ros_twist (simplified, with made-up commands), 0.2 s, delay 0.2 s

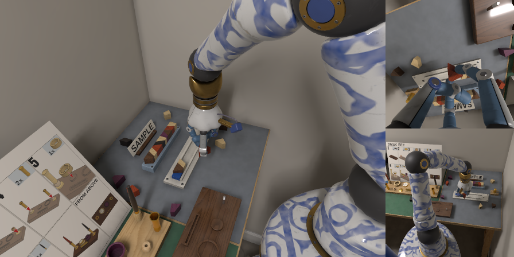R 367 -226 98, -1 0 -100, 89 46 0, 30, tips 0 28 102, 18 10 146, -18 10 146. Base. Camera 348 259 606, 8 -73 -67, -100 -9 -2

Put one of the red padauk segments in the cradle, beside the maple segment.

twist: {linear: {x: 0.105, y: -0.040, z: -0.087}, angular: {x: 0.01, y: 0.03, z: 1.58}}
gripper: {position: 0.015}
thumb: {thumb_x: 0.000, thumb_y: 0.000, thumb_z: 0.000}
index: {index_x: 0.000, index_y: 0.000, index_z: 0.000}
middle: {middle_x: 0.000, middle_y: 0.000, middle_z: 0.000}
cmd_vel: {linear: {x: 0.000, y: 0.000}, angular: {z: 0.00}}
